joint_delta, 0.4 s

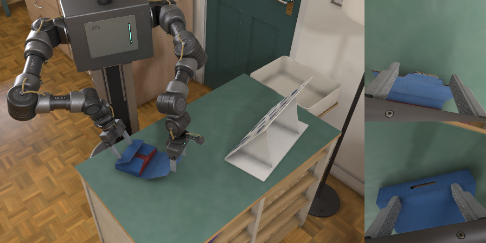R joints 81 25 -105 118 -57 -34 128, 464 -72 823, 30 31 -90, -72 70 0, 80. L joints 93 1 -118 51 -70 21 9, 642 110 866, -1 -1 -100, 72 -70 0, 79. Torso joints 718. Base. Camera 1565 -201 1972, -69 25 -68, 35 94 -1

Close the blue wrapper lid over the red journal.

R498499499494499505499500 L538515539557486599537500 T497 B500500500
